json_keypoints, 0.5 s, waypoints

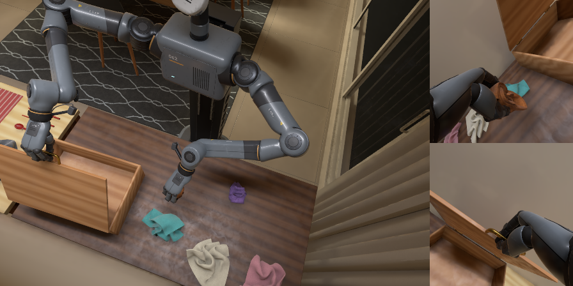R 639 -280 1212, 17 3 -99, 98 12 17, 0, tips 16 44 122, 24 51 124, 6 49 123, -12 46 119. L 515 110 1006, 2 -1 -100, -98 20 -2, 26, tips 17 -25 124, 25 -68 125, 6 -69 124, -14 -68 121. Base. Camera 774 319 2074, -44 -12 -89, -40 91 8
{"right": {"points": [618.3, -283.3, 1330.2, 629.0, -281.4, 1210.3, 648.6, -279.1, 1213.8], "thumb": [15.8, 44.0, 121.7], "index": [23.8, 50.8, 123.7], "middle": [5.6, 49.0, 123.4], "ring": [-12.5, 45.6, 119.0]}, "left": {"points": [512.9, 111.1, 1125.9, 492.4, 115.0, 1005.5, 538.0, 105.6, 1006.4], "thumb": [17.2, -25.3, 123.5], "index": [25.4, -67.8, 124.7], "middle": [5.6, -68.8, 124.4], "ring": [-14.5, -68.2, 121.0]}, "base": [0.0, 0.0, 0.000]}

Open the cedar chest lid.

{"right": {"points": [685.4, -274.1, 1353.2, 709.5, -271.2, 1235.3, 728.5, -268.8, 1240.9], "thumb": [20.7, 69.8, 108.8], "index": [22.8, 34.6, 116.7], "middle": [5.6, 41.1, 119.7], "ring": [-12.5, 46.0, 119.0]}, "left": {"points": [513.4, 111.2, 1125.8, 493.7, 114.9, 1005.3, 537.9, 105.9, 1006.2], "thumb": [16.9, -26.2, 123.1], "index": [25.5, -67.7, 124.7], "middle": [5.6, -68.4, 123.8], "ring": [-14.4, -68.0, 120.9]}, "base": [0.1, 0.0, 0.000]}
